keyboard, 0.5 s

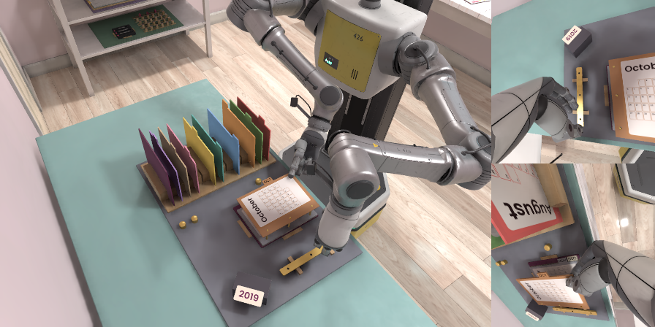R 133 787 660, -41 16 -90, -2 98 19, 0, tips 18 46 133, 18 58 135, 7 48 68, -11 47 60. L 203 759 471, 24 83 50, 34 -56 76, 32, tips 15 -27 134, 25 -75 135, 7 -75 135, -11 -44 71. Base. Camera 853, 0 75 67, 100 -1 0

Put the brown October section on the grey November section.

R> d2 f4 s2 i5 j3 thumb 0 -1 1 index 0 0 -1
